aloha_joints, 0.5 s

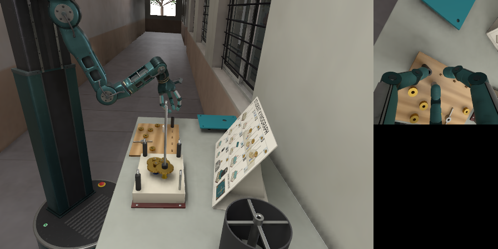R joints -48 15 111 26 -98 107, 363 336 119, 36 6 -93, 53 -83 16, 30, tips 0 -23 152, 20 12 153, -20 12 152. Torso joints 649. Base. Camera 954 -629 586, -42 80 -44, 87 49 6
[-0.842, 0.254, 1.931, 0.452, -1.717, 1.873, 0.20, 0.000, -0.023, 0.152, 0.020, 0.012, 0.153, -0.020, 0.012, 0.152, 0.649, 0.000, 0.000, 0.000]

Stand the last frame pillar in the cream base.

[-0.698, 0.369, 1.736, 0.666, -1.687, 2.294, 0.20, 0.000, -0.023, 0.152, 0.020, 0.012, 0.153, -0.020, 0.012, 0.152, 0.649, 0.000, 0.000, 0.000]
